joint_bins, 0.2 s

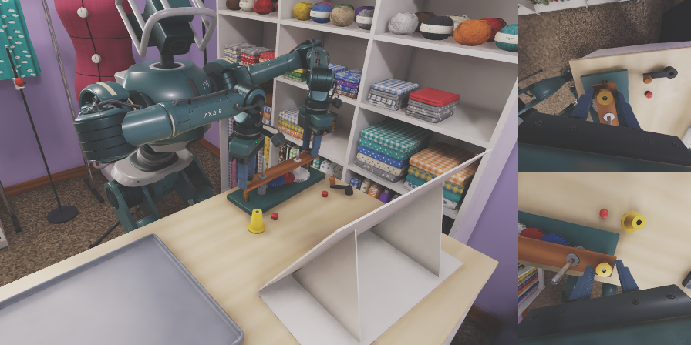R joints 107 28 -91 107 107 -92 -119, 395 -66 86, 0 0 -100, 31 -95 0, 40. L joints 119 45 -108 107 111 -87 119, 428 188 86, -1 -2 -100, 87 -49 0, 40. Torso joints 279. Base. Camera 843 -606 520, -52 69 -51, 78 62 4

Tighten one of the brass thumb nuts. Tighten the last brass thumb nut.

120 128 137 128 122 120 43 93 133 127 121 129 130 132 214 93 128 128 128 128
